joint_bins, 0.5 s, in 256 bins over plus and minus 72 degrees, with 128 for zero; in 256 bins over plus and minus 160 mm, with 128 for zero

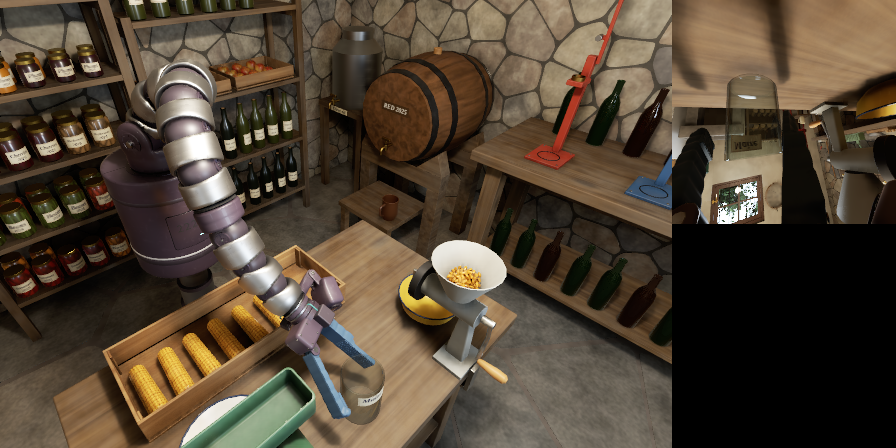R joints -28 23 32 20 -82 -9 21, 753 89 81, 68 37 -63, -48 88 0, 116. Torso joints 311. Camera 1051 -277 820, -58 54 -60, 68 74 1

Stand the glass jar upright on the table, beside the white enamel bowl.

146 116 133 137 165 137 63 254 127
